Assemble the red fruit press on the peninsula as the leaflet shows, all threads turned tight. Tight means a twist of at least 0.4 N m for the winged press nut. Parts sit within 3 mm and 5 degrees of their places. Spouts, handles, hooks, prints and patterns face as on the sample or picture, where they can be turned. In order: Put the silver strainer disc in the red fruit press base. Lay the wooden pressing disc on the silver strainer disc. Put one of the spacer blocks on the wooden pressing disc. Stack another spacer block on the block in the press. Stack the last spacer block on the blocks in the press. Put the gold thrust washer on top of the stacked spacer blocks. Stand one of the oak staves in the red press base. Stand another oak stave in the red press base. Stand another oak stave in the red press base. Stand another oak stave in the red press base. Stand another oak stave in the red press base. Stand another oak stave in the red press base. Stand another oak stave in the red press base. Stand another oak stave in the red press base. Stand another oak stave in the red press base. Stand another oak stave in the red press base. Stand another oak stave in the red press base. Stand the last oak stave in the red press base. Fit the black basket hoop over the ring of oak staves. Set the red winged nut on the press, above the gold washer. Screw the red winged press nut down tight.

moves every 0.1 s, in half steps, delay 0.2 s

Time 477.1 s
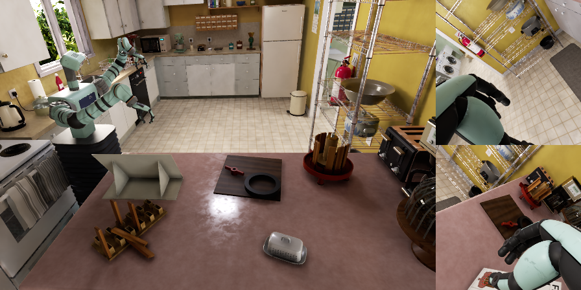C530 R398638555501600499600499499021t513523605i520556605m506556605e309628545 L352605733500600500401500484039t513496605i513425605m505464562e294603780

B501431500
B502430500
B502429499
B501428499
B501428500
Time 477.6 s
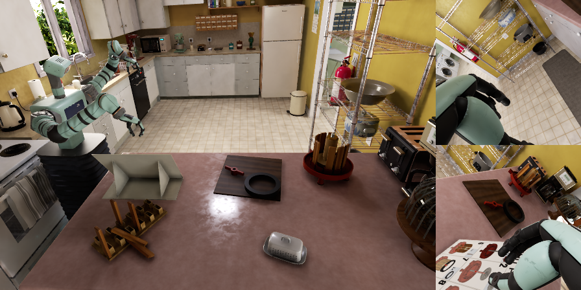C530 R393638517501600499600499499021t513523605i520556605m506556605e305627507 L348605694500600500401500484039t513496605i513425605m505464562e290603742

B502428500
B502429500
B501431500
B501433500
B502436500
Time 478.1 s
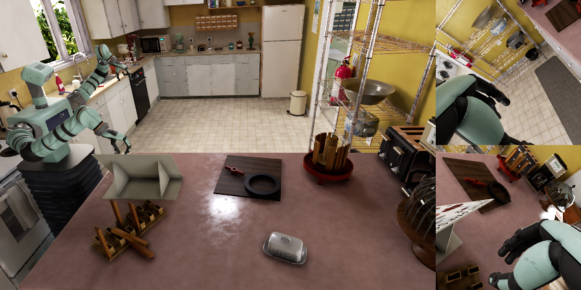C530 R389639477501600500600499498021t513523605i520556605m506556605e300628468 L343605655500600500401500484039t513496605i513425605m505464562e286603702

B502439500
B501442499
B501446499
B501451500
B501455500
